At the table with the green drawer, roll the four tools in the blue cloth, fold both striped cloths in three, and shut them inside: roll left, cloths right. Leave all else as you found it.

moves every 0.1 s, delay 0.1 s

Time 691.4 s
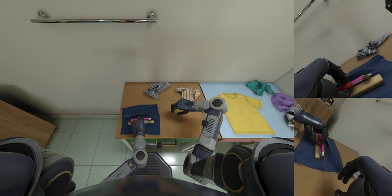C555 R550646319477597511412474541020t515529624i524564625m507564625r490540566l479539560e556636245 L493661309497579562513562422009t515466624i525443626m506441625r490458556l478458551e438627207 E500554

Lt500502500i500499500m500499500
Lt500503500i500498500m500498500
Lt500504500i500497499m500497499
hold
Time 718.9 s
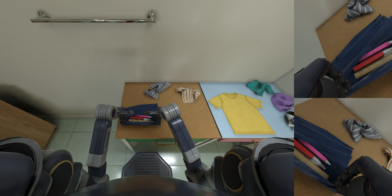C555 R522654309497597476499524597000t515539625i525549625m506550626r490543556l478542551e558636237 L464654309504597476499476403000t515461625i525452625m506449626r490457556l478458551e449635230 E500554

R500501502499500500500 L500500502499500500500
R500501504497500500500 L500501504497500500500
R500502507496500500500 L500502507496500500500
R500503509495500500500 L500502509495501500500
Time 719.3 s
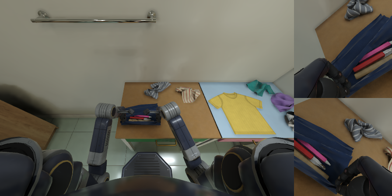C555 R522654310497596474499526597000t515539625i525549625m506550626r490543556l478542551e559636240 L464654311504596474499474403000t515461625i525452625m506449626r490457556l478458551e449635232 E500554

R500502510495500501500 L500502510495501500500
R500502510495500500500 L500502510495500500500
R500502509495499500500 L500502509495500500500
R500502509495500500500e509495521 L500502509495500500500
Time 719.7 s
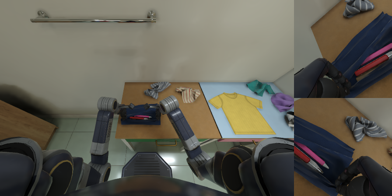C555 R522656314497594466499534594000t515539625i525549625m506550626r490543556l478542551e563635250 L464655315503594466499466406000t515461625i525452625m506449626r490457556l478458551e449636241 E500554

R500503509496500500500 L500503509496500500500
R501504509496500500500 L500504508496500500500
R500504508496500501500 L500505507496500500500
R500505508497500501500 L500505508497500500500
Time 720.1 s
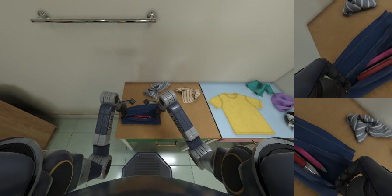C555 R522657318497591459499541591000t515540625i525549625m506550626r490543556l478542551e566633258 L464657319503591459499459409000t515461625i525452625m506449626r490457556l478458551e449635248 E500554

R500505507497500500500 L500505508497500500500
R500505507497500500500 L500505507497500500500
R500505506498500500500 L500504506498500500500
R500503504499500500500 L500503504499500500500
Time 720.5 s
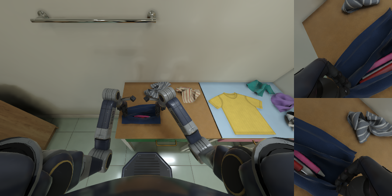C555 R522660322497589454499546589000t515540625i525549625m506550626r490543556l478542551e566631263 L464660322503589454498454411000t515461625i525452625m506449626r490457556l478458551e448634254 E500554

R500501501
L500500500500500500500
hold
hold
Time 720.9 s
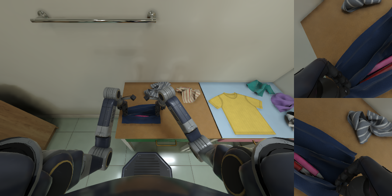C555 R522661323497588453499547589000t515540625i525549625m506550626r490543556l478542551e566631264 L464660323503588453498453412000t515461625i525452625m506449626r490457556l478458551e448634255 E500554

R500501500499500500500 L500501500
R500502502 L500502502499500500500
R500503503499500500500 L500503503498500500500
R500504504498500500500 L500504503498500500500
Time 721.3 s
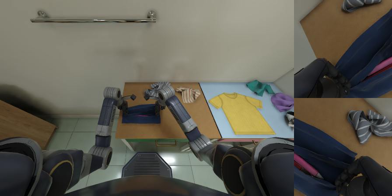C555 R522661324497588452499548588000t515540625i525549625m506550626r490543556l478542551e566630265 L464661324503588452498452412000t515461625i525452625m506449626r490457556l478458551e448634256 E500554

R500503503 L500503503
R500502502499500500500 L500502502499500500500
L500501500
hold
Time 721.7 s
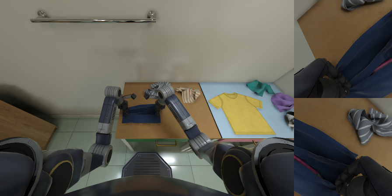C555 R522663325497587450499550587000t515540625i525549625m506550626r490543556l478542551e566630267 L464663325503587450498450413000t515461625i525452625m506449626r490457556l478458551e448633258 E500554

hold
hold
hold
hold
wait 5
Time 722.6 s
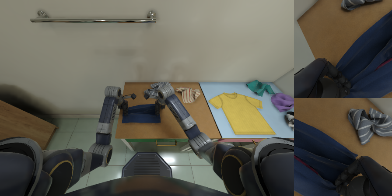C555 R522663325497587450499550587000t515540625i525549625m506550626r490543556l478542551e566629267 L464663325503587450498450413000t515461625i525452625m506449626r490457556l478458551e448633258 E500554

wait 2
Lt501487496
Rt500507498i499500500m500500499r500499502l500499501 Lt501492497i499500499m500501498r500501502l500500501
Rt500497499i500509501m500509500r500499504l500499503 Lt501503499i500488502m500492499r500501504l501502503
Rt500489499i500513500m500515500r501497507l501497506 Lt500510499i500484501m500486500r500501506l501502507
Rt500487500i500514500m500514500r500499507l501498507 Lt501512499i501483501m500487500r500501504
Rt500491500i499509500m500508500r500499505 Lt500509500i500488499
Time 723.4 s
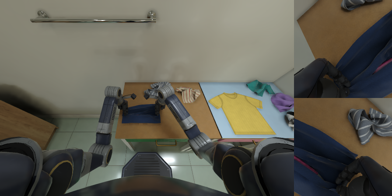C555 R522663325497587450499550587005t515537624i524556626m507558625r490541560l478540554e566629267 L464663325503587450498450413005t515463624i524444627m506442625r490459560l479460555e448633258 E500554

L500499499i499496499r500500502l500500502
Rr500500502 Li499500499r500500502
Rr500500501 Lr500500502
Lr500500502
hold
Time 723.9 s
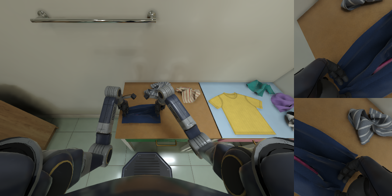C555 R522663325497587450499550587022t515528624i523565626m507566625r490540566l479539559e566629267 L464663325503587450498450413023t515472624i524435625m506434625r490459565l479461559e448633258 E500554

Lr500501501
Lr500501501
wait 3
R500496500501500500500 L499496500501500500500
R500492500503500500500 L499492500503500500500
R500488501505500500500 L499487501505500500500
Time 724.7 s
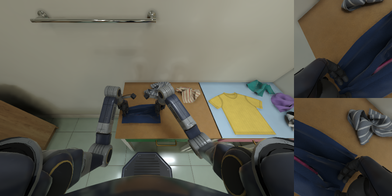C555 R522662326497587451499549587022t515528624i523565626m507566625r490540566l479539559e566629267 L464662326503587451498451413023t515472624i524435625m506434625r490460566l479461559e448633258 E500554

R500485501506500500500 L498485501506500500500
R500485503507500500500 L498485503507500500500
R500487506508500500500 L499486506508500500500
R500488508510500500500 L500487509510500500500
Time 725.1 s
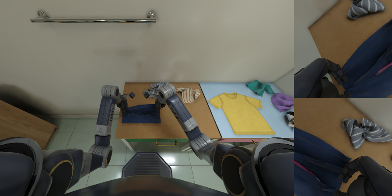C555 R522657327497591459499541591022t515528624i523565626m507566625r490540566l479539559e567630266 L463656327503591459498459409023t515472624i524435625m506434625r490460566l479461559e448634257 E500554

R500488509511500500500 L500488510511499500500
R500488509510500500500 L500489509510499500500
R500489509510501500500 L500489509510500500500
R500491508508501500500 L500491507509500500500
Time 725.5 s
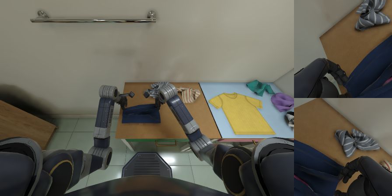C555 R522651333497597475499525597022t515528624i523565626m507566625r490540566l479539559e567630265 L463651333504597475499475403023t515472624i524435625m506434625r490460566l479461559e448634255 E500554

R500493505506500500500 L500494505506500500500
R500496503 L500497502503500500500
R500499500501500500500
R500500499
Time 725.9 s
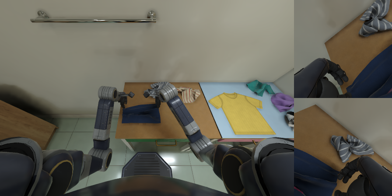C555 R522649335497598482499518598022t515528624i523565626m507566625r490540566l479539559e567630264 L463649335504598483499483402023t515472624i524435625m506434625r490460566l479461559e448634254 E500554

hold
R500500499i500498500m500499500 L500500499t500498500i500502500m500502500
R499502502502500500500t500505499i500496499m500497499r500500499 L500503499501500500500t500495499m500501500r500500499
R498506505503500500500t500502500i500498500m500498500r500500501 L499507499503500501500t500498500m500502500r500499500
R497509508504500499500t500504499i500498499m500498499r500500499 L497511498505500501500t500497500i500502500
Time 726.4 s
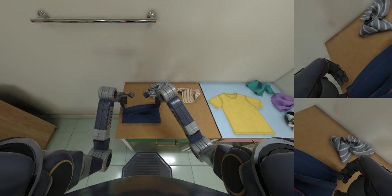C555 R522649336497599484499516599020t515529624i523563626m507565625r490540566l479539559e567631263 L463649335504598483499483401019t515470624i524436625m506436625r490460566l479461559e448634253 E500554

R496511511506500499500t500498500i500501500m500501500r500500501 L497513498506500501500t500501500i501500500m500499500r500500501
R495512512506500499500t500499500m500500501 L497515498507499501500t500501500i500499500m500501500
R496513512506500499500m500500501 L498515498507499501500i500499500
R497512509506500500500 L498513498505500500500m500501500
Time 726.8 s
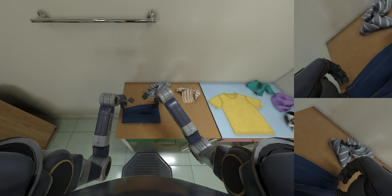C555 R520654341498600491500509600018t515530624i523563625m507564625r490540566l479539559e566631262 L462655335502600492500492400018t515469624i524437625m506436625r490460566l479461559e449636244 E500554

R497511505504500500500e502501496 L499511499503500500500
R499510502503501500500 L500509499502500500500
R500509501 L500508499502500500500
R500510499501500500500 L500508499
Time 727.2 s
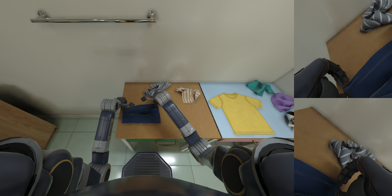C555 R519660345498600497500503600018t515530624i523563625m507563626r490540566l479539559e566632260 L461661335502600497500497400018t515470624i524436625m506437625r490460566l479461559e449636239 E500554

R500509499502500500500 L500508499501500500500
R500509499 L500507499501500500500
R500509499501500500500 L500507498501500500500
R500507499 L500506499
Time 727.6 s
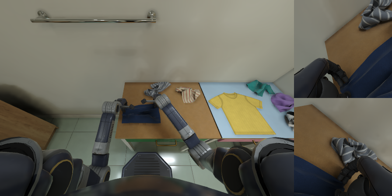C555 R519664345498600499500501600018t515530624i523563625m507563626r490540566l479539559e565633257 L461664335502600499500499400018t515470624i524436625m506437625r490460566l479461559e449636236 E500554

R500505499501500500500 L500504499501500500500
hold
Rm500501500 L500501499
hold
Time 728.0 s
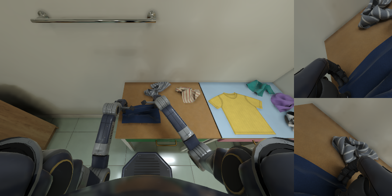C555 R519666345498600501500499600018t515530624i523563625m506562625r490540566l479539559e565633256 L461666335502600500500500400018t515470624i524437625m506437625r490460566l479461559e449636235 E500554

Rt500500501
Rt500503501i500496500m500497501 Lt500496500i500504500m500503500
Rt500504500m500496500 Lm500504500
R501502499t500505500i500495500m500495500 Lt500496500i500505500m500504500
Rt500506500i500495500m500495500 Lt500496500i500505500m500504500
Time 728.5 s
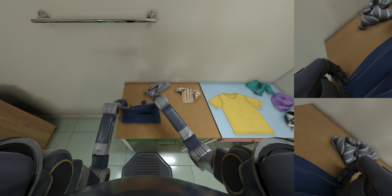C555 R519666345498600500500500600012t515532625i523560625m506560625r490540566l479539559e565633257 L461666336502600500500500400012t515467624i524440625m506440625r490460566l479461559e449636235 E500554

Ri500495500m500495500 Lt500496500i500505500m500504500
Rt500506500i500495500m500495500 L500501499t500496500i500505500m500504500
Rt500507499i500495500m500495500 Lt500495500i500505500m500504500
Rt500507499i500494500m500495500 Lt500495500i500505500m500504500
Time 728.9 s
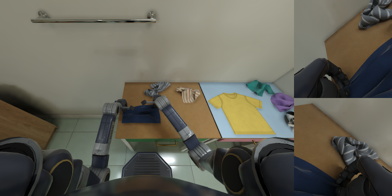C554 R519666345498600500500500600002t515536625i524554626m506554625r490540566l479539559e565633257 L461666336502600500500500400003t515463624i524446626m506445625r490460566l479461559e449636235 E500554

Rt500508499i500494499m500495500 Lt500495500i500506499m500505500
Ri500495499m500495500 Lt500494500i500505499m500505500
Rt500506498i499497499m500498499r500500499 Lt500493500m500505500
Rt500511496i498495498m499495497r500500497l500501498 Lt500495498i499502499m500502499
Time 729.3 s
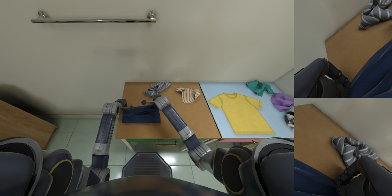C555 R519666345498600501500499600000t515539626i525550626m507550626r490540566l479539559e565633257 L461666336502600500500500400000t515461626i525451625m507449626r490460566l479461559e449636235 E500554

Rt500514496i498494498m499494497l501500497 Lt500489496i498505498m499505497r500500498l500500499
Rr500500497l501501497 Lt501484495i498506498m499508497r500500497l500500497
Rt501514496r500500497l501501498 Lm499508497l501500497
R500503498r500500497l501500498 L500502498r500500497
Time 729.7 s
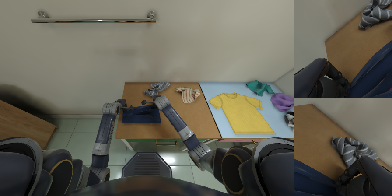C555 R519666345498600501500499600000t515539626i524549625m507551626r490540563l479540556e565633257 L461666336502600500500500400000t515460626i524453625m506449626r490460564l479461557e449636235 E500554

Rr500500497l500500498 Lr500500497l501499498
R500503497r500500497l500500498 Lr500500497l500500498
Rl500500498 L500503497r500500497l500500498
R500503497r500501497l500501498 Lr500500497l500500498
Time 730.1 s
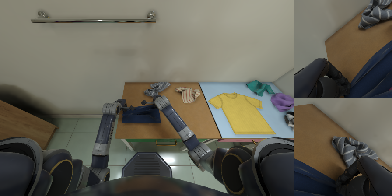C555 R519666345498600501500499600000t515539626i524549625m507551626r490540560l479540554e565633256 L461666336502600500500500400000t515460626i524454624m506449626r490460561l479460555e449636235 E500554

L500502497l500499498
R501503497l500501499 L500502497r500499498l500499498
Rr500501499l500501499 L500503497
R500503497 Lr499499498l500499499
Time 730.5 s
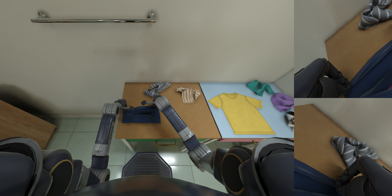C555 R519666345498600501500499600000t515539626i524550625m507551626r490541557l479541552e565633256 L461666335502600500500500400000t515459626i524454624m506449627r491460558l479459552e449636235 E500554

Rr500501499 Lr499499499l500499499
Rr499501499
Lr500498499
Rr500501499
hold
L500502498
R501502498 L500501499
R501501498 L500499502
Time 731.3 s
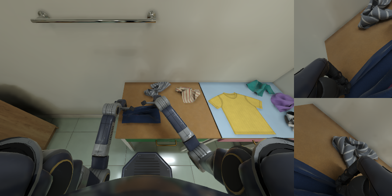C555 R519666344498600501500499600000t515539626i524549625m507551626r490543556l478542551e565633256 L461666335502600500500500400000t515458626i524454624m506449627r490457556l478458551e449636234 E500554

R501498499 L500497504
R501496500 L501494506t501487496
R501494501500500501500 L501493507
R500493501 L501493507501500499500
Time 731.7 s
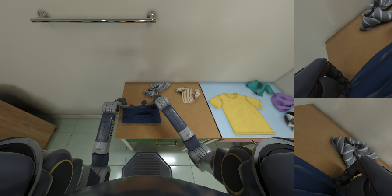C555 R519665344498600500500500600000t515539626i524549625m507551626r490543556l478542551e565633256 L461664337502600500500500400000t515457625i525452625m506452625r490457556l478458551e449636237 E500554

R501494501 L500494507
R501494501 L499495509
R501495502501500501500 L500496509501500500500t500498499i499500500m500499500
R500495503 L501495508t500500499i499497500m500497500r500501504l501501503
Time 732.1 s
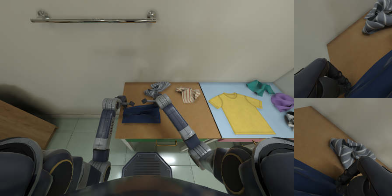C555 R519662345497600500500500600000t515539626i524549625m507551626r490543556l478542551e565633257 L461662341503600501500501400000t515457625i525452625m506452625r490457556l478458551e449636241 E500554

R500495503501500500500 L501495508501500500500i499498500r500502506l501502505
R501495502 L500495508501500499500t500498499m500499500r500502507l500502506
R501495502502500500500 L500495508501500499500t500496499i499501500m500501500l500501504
R501495503 L500496508501500500500t500496498i499502499m500501499r500500501
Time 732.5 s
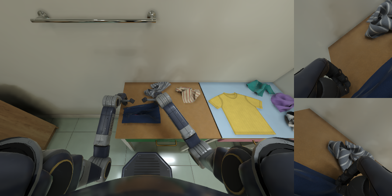C555 R520660347497600502500498600000t515539626i524549625m507551626r490543556l478542551e566632258 L462660345504600502500502400000t515457625i524449625m506450625r490459563l479460557e449636245 E500554

R501497502 L500497506501500500500i499502499l501500500
R500498501 L500497504501500500500t500497499
L500498502t500495499i499502500m500501500r500500499l500500499
R500499499 Ll500500499
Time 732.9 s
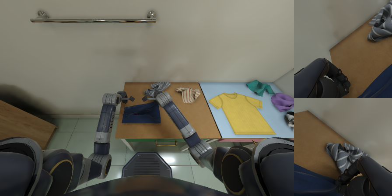C555 R520659348497600503500497600000t515539626i524549625m507551626r490543556l478542551e566632259 L462659348504600503500503400000t515457624i524449625m506450625r490459563l479461557e449635248 E500554

Lt501496499i500502500r500500498l500500498
Lt500498499i500501499m500500499r500500499l500500499
Lt500499499m500499500r500500501l500500501
Lr500500502
